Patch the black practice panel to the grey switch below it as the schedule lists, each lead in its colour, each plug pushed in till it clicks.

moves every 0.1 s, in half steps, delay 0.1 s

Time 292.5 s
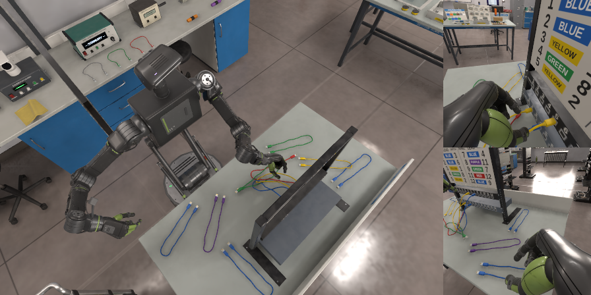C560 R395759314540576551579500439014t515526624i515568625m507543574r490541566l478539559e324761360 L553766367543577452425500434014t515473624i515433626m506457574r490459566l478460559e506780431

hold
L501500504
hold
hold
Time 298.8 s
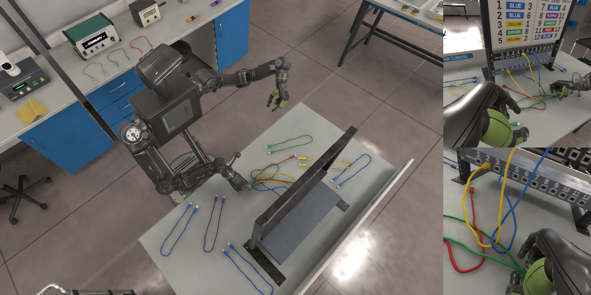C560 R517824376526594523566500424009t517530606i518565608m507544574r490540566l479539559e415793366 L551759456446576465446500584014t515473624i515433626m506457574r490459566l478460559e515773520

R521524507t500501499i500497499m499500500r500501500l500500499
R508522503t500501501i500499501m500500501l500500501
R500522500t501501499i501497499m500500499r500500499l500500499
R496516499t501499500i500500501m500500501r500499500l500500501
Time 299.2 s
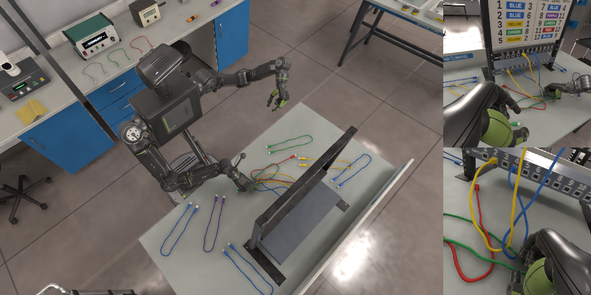C560 R522830377525594523566500425007t517531606i518563607m506543574r490541566l479539559e417793369 L551759456446576465446500584014t515473624i515433626m506457574r490459566l478460559e515773520

R496512501t500499500
Rt500499501m500500501r500500501
R495510503i499502502
hold
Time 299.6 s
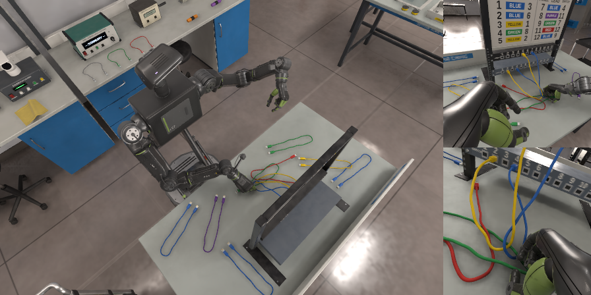C560 R522830377527594522566499425007t518531606i518562606m506543575r490540566l479539560e417793369 L551759456446576465446500584014t515473624i515433626m506457574r490459566l478460559e515773520

Ri499502503
Ri499503503
R496506501
R496502501t500505500i500498503
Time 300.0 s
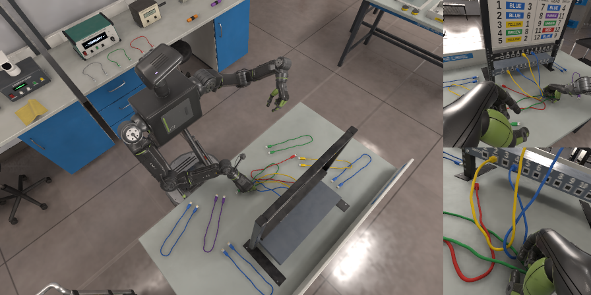C560 R522830377527594522566499425007t518531607i518562607m506543575r490540566l479539560e417793369 L551759456446576465446501584014t515473624i515433626m506457574r490459566l478460559e515773520

R496502501i500497502
Ri501496501
Rt500503500i501495500
Ri501495500
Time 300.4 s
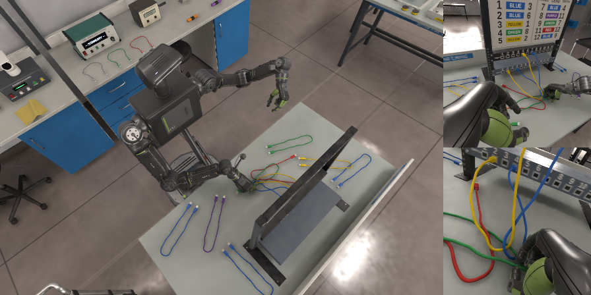C560 R522830377526594522566500425000t518536607i519558608m506543575r490540566l479539560e417793369 L551759456446576465446500584014t515473624i515433626m506457574r490459566l478460559e515773520

Ri500495501
Rt500496500i500496501
Ri500496500
Rt500500499i500499499l500500499
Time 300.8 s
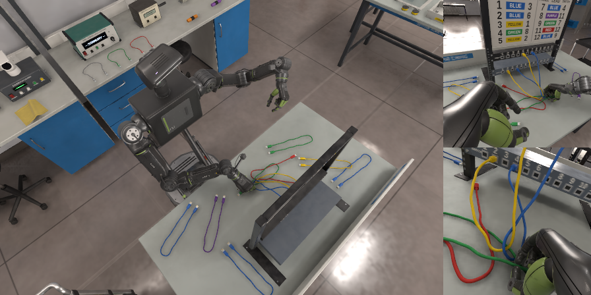C560 R522830377526594523566500425000t518534607i519554608m506543575r490540566l479539560e417793369 L551759456446576465446500584014t515473624i515433626m506457574r490459566l478460559e515773520

Rt500504498i500498498m500500498r500500498l500500498
Rt500504500i501496500m500501500r499500500l501500500
Rt500504500i500497501
Rt500504501i500502502m500500501r500500501l500500501
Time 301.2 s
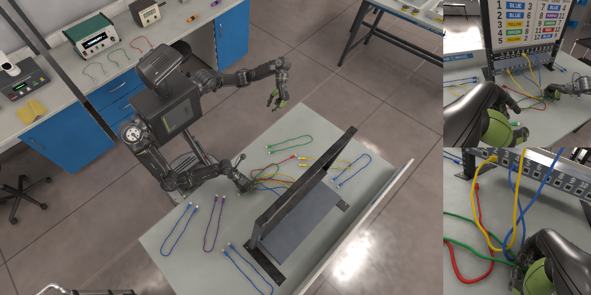C560 R522830377526594523566500425000t518536607i520552607m506544574r490540566l479539560e417793369 L551759456446576465446500584014t515473624i515433626m506457574r490459566l478460559e515773520

Rt500505500
Rt500506499
Rt500506499
Rt500501499i499500500
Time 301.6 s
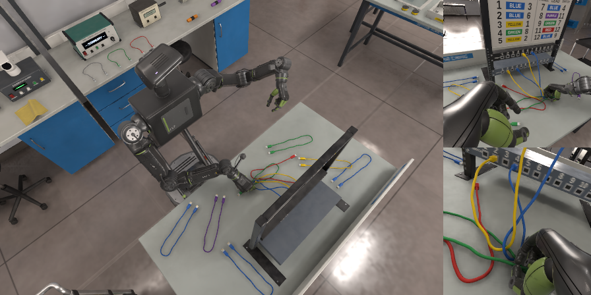C560 R522830377526594523566500425000t517539608i519554608m506543575r490540566l478539560e417793369 L551759456446576465446500584014t515473624i515433626m506457574r490459566l478460559e515773520

Rt500503498i500497499m500500499r500500499l501500499
Rt501506496i501494498m500500497r500500497l501500497
Rt501508495i501493497
Ri501494497m500500497r500500497l501500497
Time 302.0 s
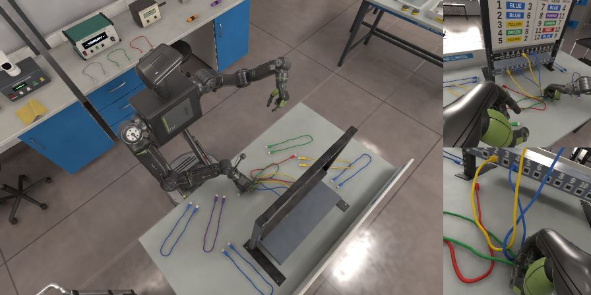C560 R522830377526594523566500425000t518539607i519553607m507544572r490540564l479539558e417793369 L551759456446576465446500584014t515473624i515433626m506457574r490459566l478460559e515773520

Rm500500497r500500497l501500497
Rm500500497r500500497
Rm500500497r500500497l500500498
Rm500500497r500500497l500500498
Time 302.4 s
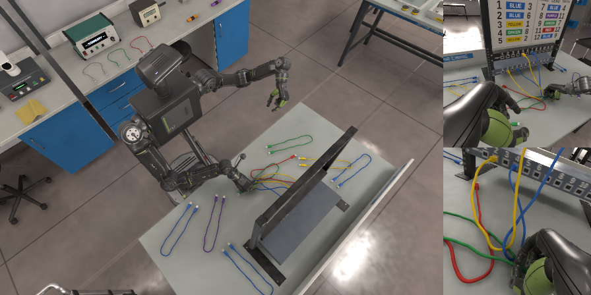C560 R522830377526594523566500425000t517539607i519553607m507544568r491540560l479539554e417793369 L551759456446576465446500584014t515473624i515433626m506457574r490459566l478460559e515773520

Rm500500497l500500498
Rm500500497r500501497l500501498
Rt501507496r500501498
Rt500504497i500498498m500500501r500500501l500500501
R496500501t500497499i499505500m500500506r500498503l501498503
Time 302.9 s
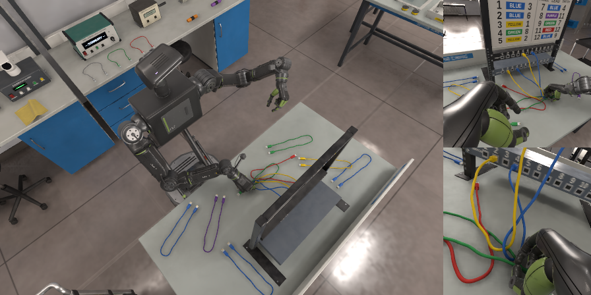C560 R522830377526594523566500425000t517539607i519553607m507544565r491540557l479540552e417793369 L551759456446576465446500584014t515473624i515433626m506457574r490459566l478460559e515773520

R496496501t500492500i499509501m500500508r499500505l500500504
R497490506t500491500i499509501r499500505l500500504e505494495
R500476516i499508502m500499503
R506466527t500498500i499506501m499500502r500500502
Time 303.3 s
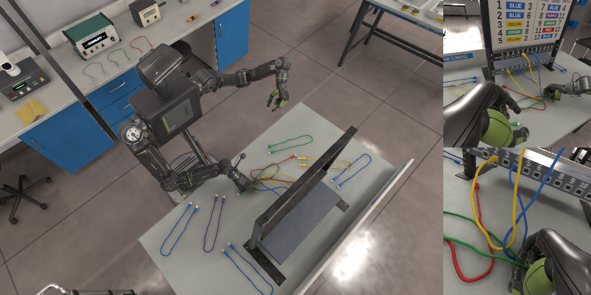C560 R522829378526594523566500425006t517532606i518562608m507543573r490540563l479539557e418792369 L551759456446576465446500584014t515474624i515433626m506457574r490459566l478460559e515773520

R523470538500508500500i499501500r500500502l500500502e537490522
R536482542500516500500i500499500m500501501e555478525
R546494545500522500500e567464524
R550502542500522500500i500498500r500501501e570458529
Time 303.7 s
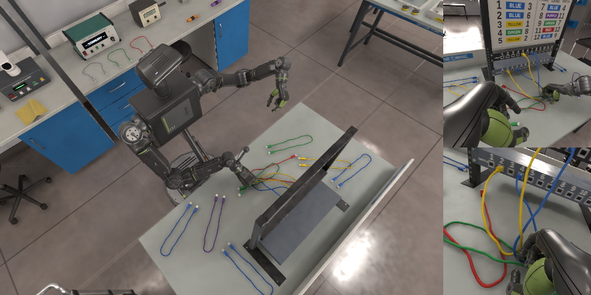C560 R528824386527594521560501420008t517531606i517564608m506543574r490540565l478539559e428788373 L551759456446576465446500584014t515473624i515433626m506457574r490459566l478460559e515773520

R544510531500518500500e560462529
R532518517500512500500e545468523
R517522507e526480514
R506522501e513490506
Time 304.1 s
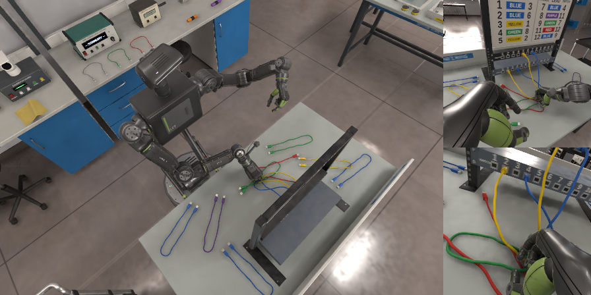C560 R537828392529594518550501413008t517531607i518563608m507544574r490540566l478539559e438781377 L551759456446576465446500584014t515474624i515433626m506457574r490459566l478460559e515772520

R500518500e508494501
R498514500e506494501
Re504496501
R496508501
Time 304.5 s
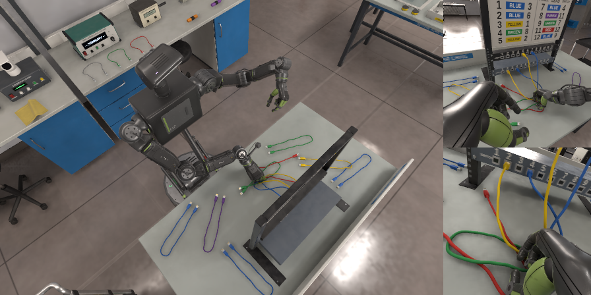C560 R538831392530594517550500414007t517531607i518562607m507544574r490540566l478539559e439780377 L550759456446576465446500584014t515473624i515433626m506457574r490459566l478460559e515773520

hold
Rr500499500
Rt500504500i500496501
hold
R496506501t500504500e504494499
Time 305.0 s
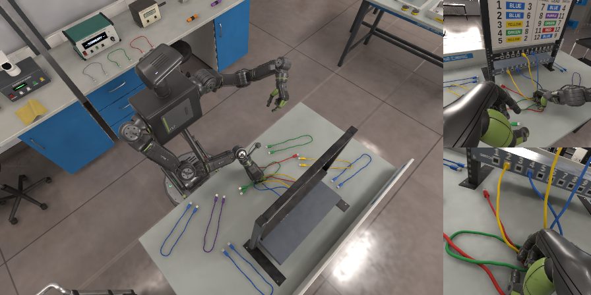C560 R538831392530594517550500413005t517533607i518561607m507544574r490540566l478539559e439780377 L551759456446576465446500584014t515473624i515433626m506457574r490459566l478460559e515773520

Rt500503500i500501500r500501500e504494499
Ri500502500
hold
Rt500498499i500499500
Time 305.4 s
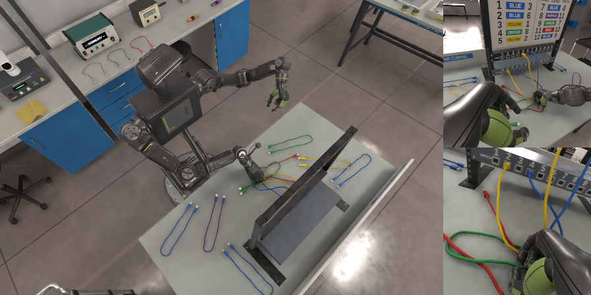C560 R538831392530594517550500413001t518536607i518561607m507544574r490540566l478539559e439779376 L551759456446576465446500584014t515473624i515433626m506457574r490459566l478460559e515773520

Rt500500498i500496499m500500498r500500498l501500499
Rt500503500i500496501m499500500r500499500l500500501
Ri500501501r500500501
Rm500500501r500500501l500500501
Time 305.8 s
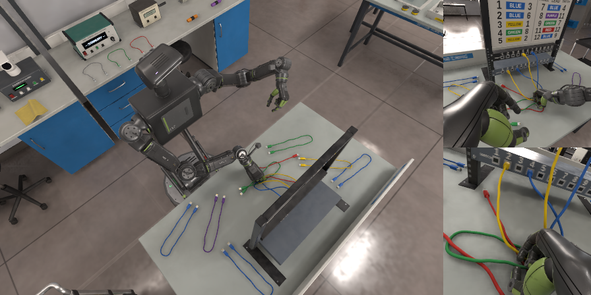C560 R538831392530594517550500413000t518537606i518560607m506544574r490540565l479539559e439779376 L551759456446576465446500584014t515473624i515433626m506457574r490459566l478460559e515773520

hold
Rt500501500
Rt500503500
hold
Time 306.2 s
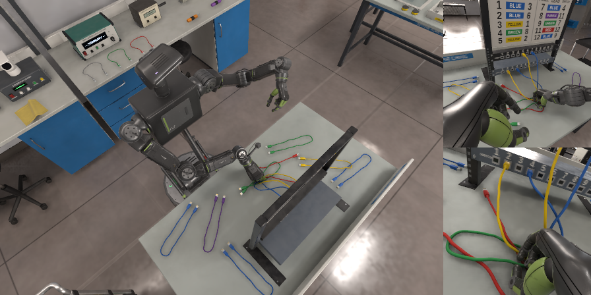C560 R538831392530594517550500413000t518539607i518561606m506544574r490540566l479539560e439779376 L551759456446576465446500584014t515473624i515433626m506457574r490459566l478460559e515773520

Rt500503500
Rt500503500
Rt500503500
Rt500503500
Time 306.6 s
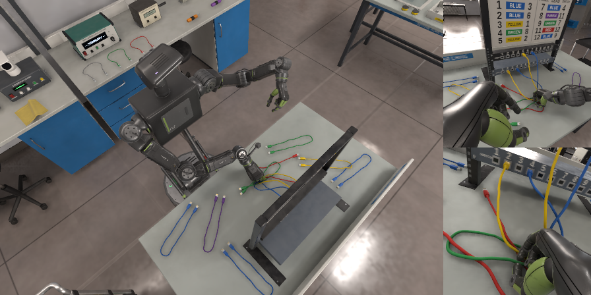C560 R538831392530594517550500413000t518543607i518561606m506544574r490540566l479539560e439779376 L551759456446576465446500584014t515473624i515433626m506457574r490459566l478460559e515773520

Rt500504499
Rt500500499i500500501
Rt500503498i500497500m500500498r500500498l500500499
Rt501505496i501495499m500500497r500500497l501500497
